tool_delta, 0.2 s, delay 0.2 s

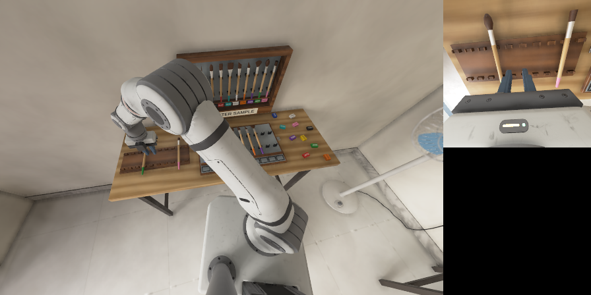R -335 594 371, -1 100 -1, 99 1 16, 22. Base. Camera 655, 0 83 56, 100 0 0

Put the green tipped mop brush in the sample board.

R499450519498500500500 B500500500
